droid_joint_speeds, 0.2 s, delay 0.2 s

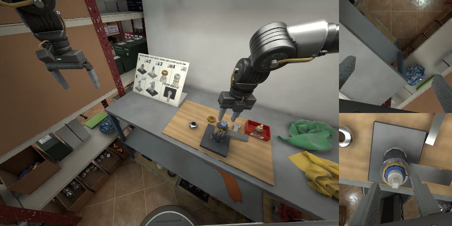R joints 130 36 -120 120 -70 25 -3, 460 -264 184, 0 0 -100, -13 -99 0, 43. L joints 139 29 -129 85 -84 42 134, 542 327 309, 0 0 -100, 0 100 0, 110. Torso joints 722. Base. Camera 132 -3 541, 72 -3 -70, -4 -100 0

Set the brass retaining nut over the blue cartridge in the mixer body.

[-0.10, -0.26, -0.31, -0.78, 0.10, 0.12, -1.61, 0.36, 0.00, 0.01, 0.00, 0.01, 0.00, -0.01, 0.01, 0.00, 0.003, 0.000, 0.000, 0.00]
